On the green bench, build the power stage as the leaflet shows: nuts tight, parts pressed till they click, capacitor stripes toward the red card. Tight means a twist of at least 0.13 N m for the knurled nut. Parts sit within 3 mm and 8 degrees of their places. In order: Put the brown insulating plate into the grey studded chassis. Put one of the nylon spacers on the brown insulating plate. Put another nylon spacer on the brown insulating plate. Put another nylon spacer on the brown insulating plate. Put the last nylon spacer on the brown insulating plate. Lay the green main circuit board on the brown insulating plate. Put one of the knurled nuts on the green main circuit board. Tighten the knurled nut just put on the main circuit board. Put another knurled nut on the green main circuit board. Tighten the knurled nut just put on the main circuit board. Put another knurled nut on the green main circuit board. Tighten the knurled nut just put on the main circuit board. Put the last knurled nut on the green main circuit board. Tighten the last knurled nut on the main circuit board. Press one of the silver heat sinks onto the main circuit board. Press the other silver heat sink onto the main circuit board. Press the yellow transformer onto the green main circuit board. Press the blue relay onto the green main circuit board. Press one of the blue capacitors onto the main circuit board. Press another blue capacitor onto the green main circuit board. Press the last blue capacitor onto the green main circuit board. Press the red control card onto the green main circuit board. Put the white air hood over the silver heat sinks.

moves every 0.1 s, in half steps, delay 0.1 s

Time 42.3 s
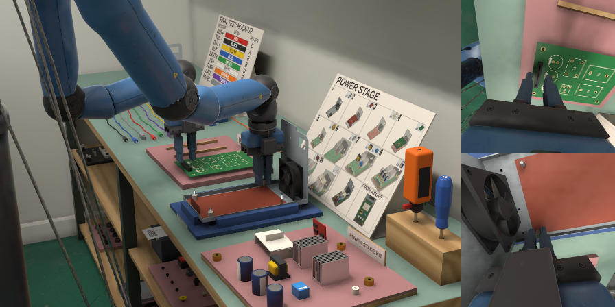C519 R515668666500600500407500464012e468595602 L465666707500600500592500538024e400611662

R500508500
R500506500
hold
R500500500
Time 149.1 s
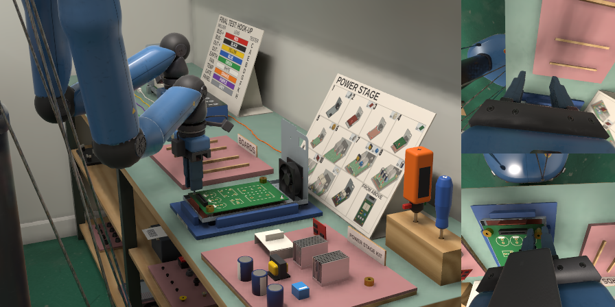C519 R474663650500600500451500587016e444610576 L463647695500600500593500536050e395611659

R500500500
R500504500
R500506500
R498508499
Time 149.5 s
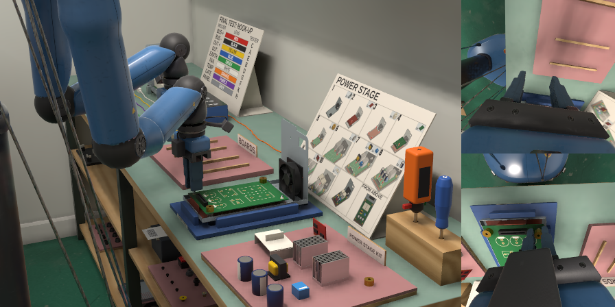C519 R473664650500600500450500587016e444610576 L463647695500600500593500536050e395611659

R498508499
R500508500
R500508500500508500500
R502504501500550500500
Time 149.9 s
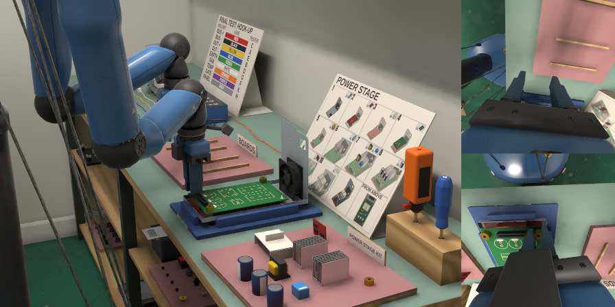C519 R473665650500600500451500587016e444610576 L463647695500600500593500536050e395611659

R502504501500594500500
R502504501500614500500
R502504501500618500500
R502504501500618500500
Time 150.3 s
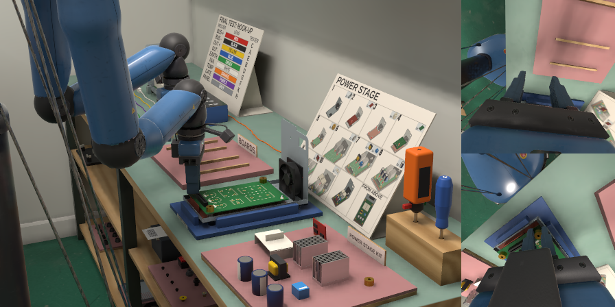C519 R473665650500600500530500595016e444610576 L463647695500600500593500536050e395611659

R502504501500618500500
R503504500500618500500
R503504500500616500500
R503504500500616500500
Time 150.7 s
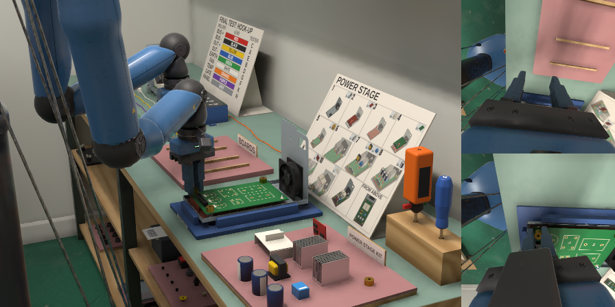C519 R473665650500600500589500547016e444610576 L463647695500600500593500536050e395611659

R503504500500618500500
R503504500500618500500
R501504498500618500500
R501504498500618500500
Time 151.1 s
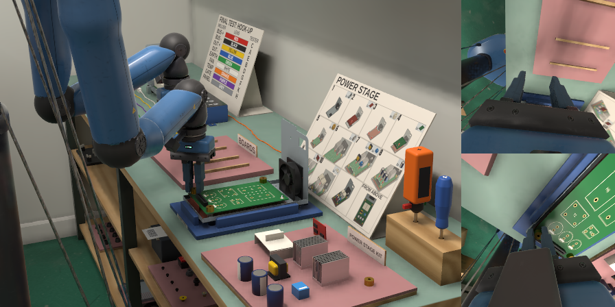C519 R474666650500600500592500460016e444610576 L463647695500600500593500536050e395611659

R501504498500618500500
R501504498500618500500
R501504498500618500500
R500504497500618500500
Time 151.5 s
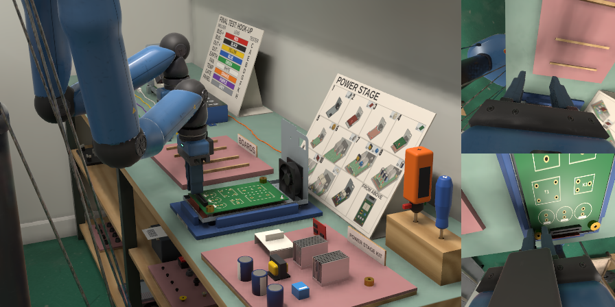C519 R474666650500600500515500401016e444610576 L463647695500600500593500536050e395611659

R500504497500618500500
R500504497500618500500
R498504499500618500500
R498504499500618500500
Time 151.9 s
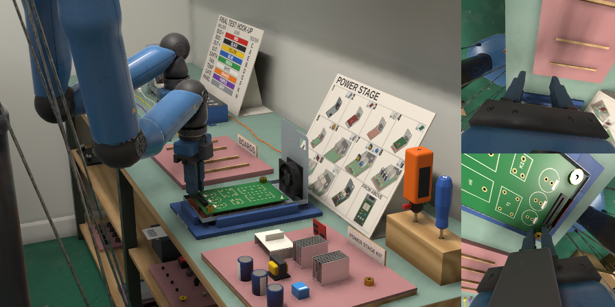C519 R474666650500600500432500427016e444610576 L463647695500600500593500536050e395611659

R498504499500618500500
R498504499500618500500
R500504500500610500500
R500504500500568500500
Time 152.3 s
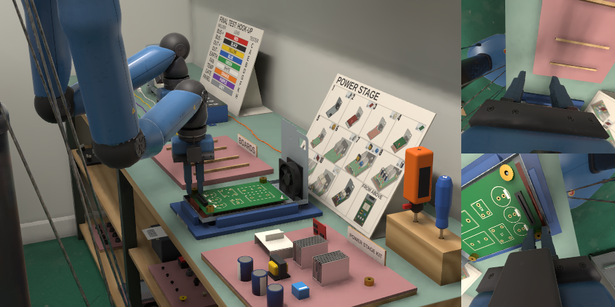C519 R474666650500600500400500505016e444610576 L463647695500600500593500536050e395611659

hold
R500504500500504500500
hold
hold
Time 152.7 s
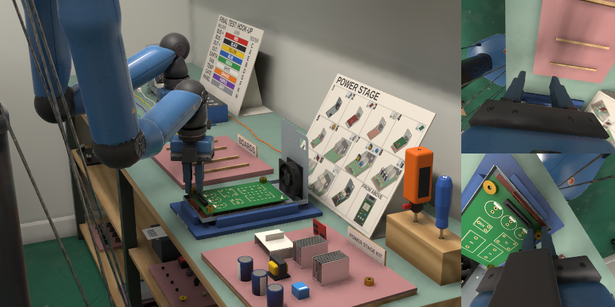C519 R474666650500600500401500515016e444610576 L463647695500600500593500536050e395611659

R500500500
hold
hold
hold
R500500500500500500510
R500500500500500500507
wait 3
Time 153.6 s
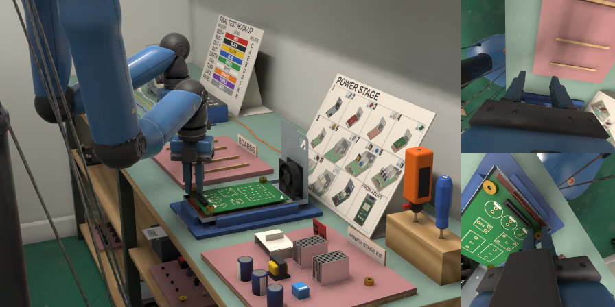C519 R474666650500600500401500515022e444610576 L463647695500600500593500536050e395611659

hold
R500498500500496500500
R502492501500460500500
R500486503500414500500
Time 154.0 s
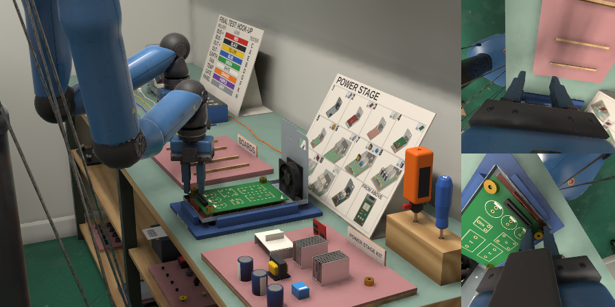C519 R474665650500600500400500510023e444610576 L463647695500600500593500536050e395611659

R500488503500392500500
R500496500500386500500
R500500500500384500500
R500500500500384500500
